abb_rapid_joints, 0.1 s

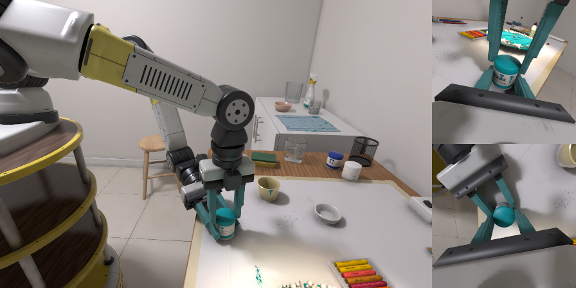R joints 15 69 35 58 133 -66 93, 769 -150 812, 0 0 -100, 94 34 0, 51. L joints 2 78 13 84 121 44 4, 772 -154 770, 57 -77 -29, -81 -59 0, 46. Camera 762 -544 1178, -4 91 -42, 100 5 2
T_ROB_R: MoveAbsJ [15.1,68.8,35.2,58.2,133.2,-65.7,92.8], vmax, fine, tool0;
T_ROB_R: g_MoveTo 50.7;
T_ROB_L: MoveAbsJ [2.2,77.6,13.2,83.7,121.2,44.5,3.5], vmax, fine, tool0;
T_ROB_L: g_MoveTo 46.1;

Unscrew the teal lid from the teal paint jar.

T_ROB_R: MoveAbsJ [16.6,70.0,39.3,57.8,129.3,-67.4,67.6], vmax, fine, tool0;
T_ROB_R: g_MoveTo 40.8;
T_ROB_L: MoveAbsJ [2.2,77.6,13.2,83.6,121.1,44.4,3.6], vmax, fine, tool0;
T_ROB_L: g_MoveTo 36.7;
